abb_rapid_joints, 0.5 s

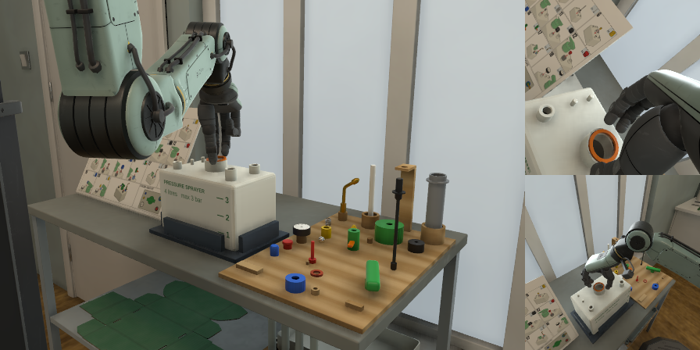R joints -82 3 109 3 -73 -6, 125 517 191, 1 3 -100, 4 100 3, 54, tips 20 19 149, 31 92 150, 8 92 150, -13 50 75. Torso joints 813. Base. Camera 301 -458 385, -7 97 -24, 100 7 -1
MoveAbsJ [-81.6,3.1,109.0,3.4,-73.4,-5.9], vmax, fine, tool0;
g_MoveTo 53.6;
Set_thumb [19.8,19.3,148.7];
Set_index [30.8,92.1,150.3];
Set_middle [8.3,91.9,149.7];
Set_ring [-13.4,49.5,75.5];
Set_torso [812.6];
Set_base [0.0,0.0,0.0];

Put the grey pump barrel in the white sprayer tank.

MoveAbsJ [-81.2,3.6,110.7,3.6,-75.6,-6.1], vmax, fine, tool0;
Set_thumb [19.8,19.6,148.7];
Set_index [30.7,92.3,150.3];
Set_middle [8.3,92.1,149.7];
Set_ring [-13.4,48.5,79.7];
